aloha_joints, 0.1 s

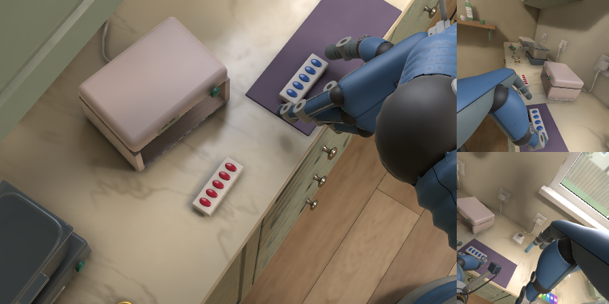R joints 159 7 -4 126 1 5 -9, 617 -321 1122, 0 0 -100, 100 0 0, 154, tips 26 -17 196, 37 167 199, 7 168 200, -22 168 194. L joints 94 -20 52 82 71 98 27, 645 -92 896, 66 -3 -75, -5 -100 0, 74, tips 26 -7 198, 27 -143 200, 11 -70 119, -18 -65 106. Torso joints 340. Camera 442 459 2004, 21 -31 -93, -83 -56 0
[1.633, -0.346, 0.915, 1.423, 1.241, 1.709, 0.468, 0.48, 0.026, -0.007, 0.198, 0.027, -0.143, 0.200, 0.011, -0.070, 0.119, -0.018, -0.065, 0.106, 2.767, 0.117, -0.069, 2.194, 0.022, 0.080, -0.159, 1.00, 0.026, -0.017, 0.196, 0.037, 0.167, 0.199, 0.007, 0.168, 0.200, -0.022, 0.168, 0.194, 0.340]

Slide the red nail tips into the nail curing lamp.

[1.671, -0.262, 0.893, 1.563, 1.223, 1.710, 0.540, 0.49, 0.026, -0.006, 0.198, 0.027, -0.144, 0.200, 0.011, -0.070, 0.119, -0.018, -0.065, 0.107, 2.767, 0.115, -0.069, 2.194, 0.022, 0.081, -0.158, 1.00, 0.026, -0.017, 0.196, 0.037, 0.167, 0.199, 0.007, 0.168, 0.200, -0.022, 0.168, 0.194, 0.340]
